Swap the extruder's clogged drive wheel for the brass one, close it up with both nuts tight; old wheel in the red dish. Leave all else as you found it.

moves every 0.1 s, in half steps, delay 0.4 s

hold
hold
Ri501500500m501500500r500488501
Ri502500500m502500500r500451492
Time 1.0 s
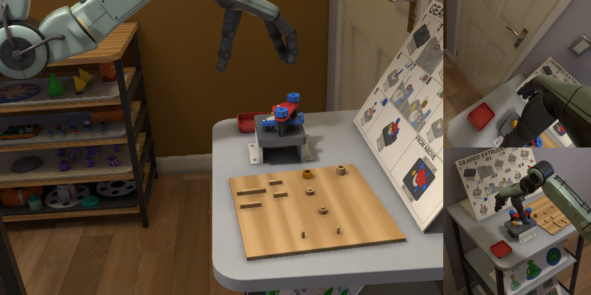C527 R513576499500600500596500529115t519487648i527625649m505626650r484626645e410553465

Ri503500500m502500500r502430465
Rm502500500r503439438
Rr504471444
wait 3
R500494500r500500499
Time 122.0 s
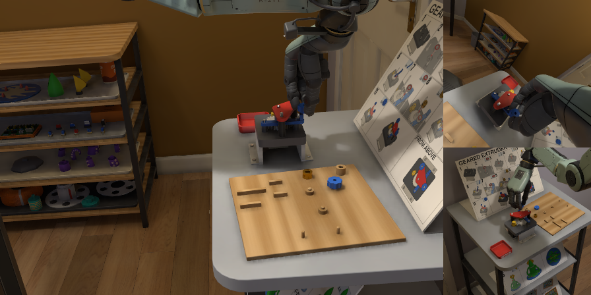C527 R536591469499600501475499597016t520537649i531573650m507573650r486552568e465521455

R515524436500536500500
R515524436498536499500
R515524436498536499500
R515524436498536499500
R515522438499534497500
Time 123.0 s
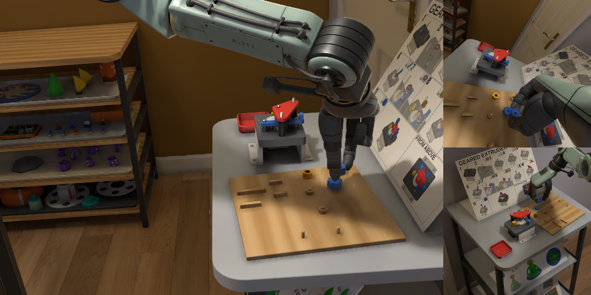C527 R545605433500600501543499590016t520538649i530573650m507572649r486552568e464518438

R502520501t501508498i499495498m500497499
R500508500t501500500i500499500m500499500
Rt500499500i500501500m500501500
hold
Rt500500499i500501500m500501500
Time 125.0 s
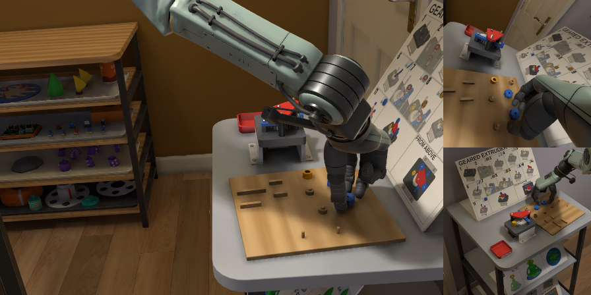C527 R547614426500600500555500583034t519530649i531583650m508582650r487548579e469513432

R486480533500496500500t500492500i500508500m500508500
R486486538500496500500t500490500i500510500m500510500
R486486538502496501500t500489500i500511500m500511500
R486484538502496501500t500488500i500511500m500511500
R485484535500496500500t500488500i500511500m500511500
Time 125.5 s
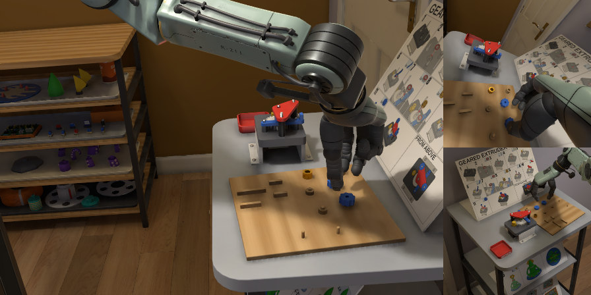C527 R545605429500600500555500584037t519528649i531584650m508584650r487548580e460521438

R486484538500496500500t500488500i500511500m500511500
R486486538502496501500t500489500i500511500m500511500
R484486537502496501500t500489500i500511500m500511500
R487484536500496500500t500491500i500509500m500509500
R487484536
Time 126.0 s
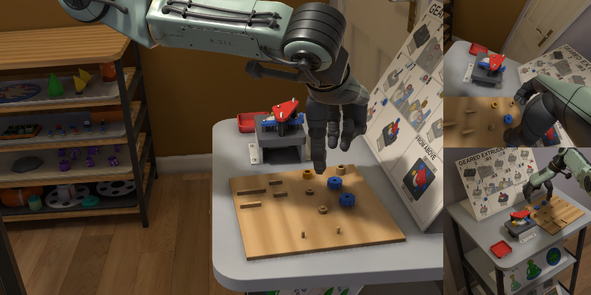C527 R541600440501600500551500586074t519510649i531603650m509603650r487548580e453526445

R487484536500496500500
R484486537
R486484538502496501500
R486486538502496501500
R487484536500496500500
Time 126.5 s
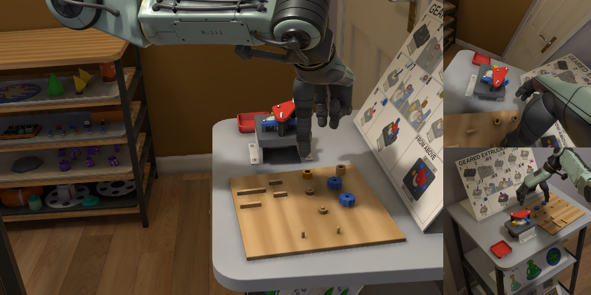C527 R537596451500600500549500587102t519496649i531617650m509616650r487548580e447530451

R484484537502496501500
R487484536502496501500
R487484536500496500500
R486486538500496500500
R486486538
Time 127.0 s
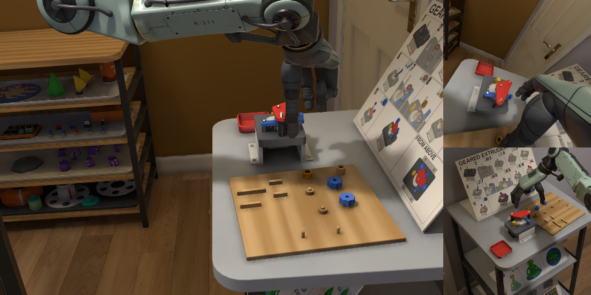C527 R533591461500600500545500589102t519495649i531617650m509617650r487548580e442533455

R487486536502496501500
R486490533
R490498526500498500500
R495516515500498500500
R497534505
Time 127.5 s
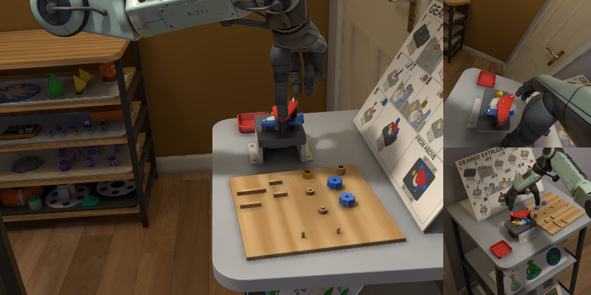C527 R529587471500600500542500591102t519495649i531617650m509617650r487548580e437534459

R500536500
R501530498
R501516498
hold
hold
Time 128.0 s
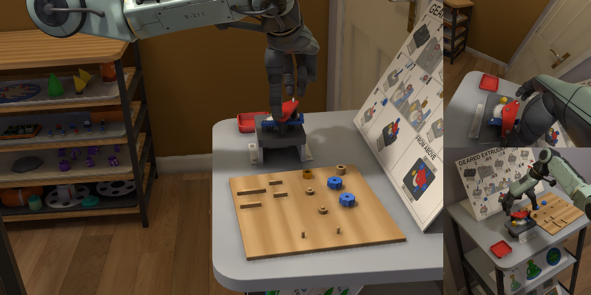C527 R527590476500600500540500592102t519495649i531617650m509617650r487548580e435535460

Rt500501500m500498500
Rt500505500i500497500m500495500
hold
Rt500504500m500495500
Rt500504500i500497500m500495500
Rt500504500m499500500
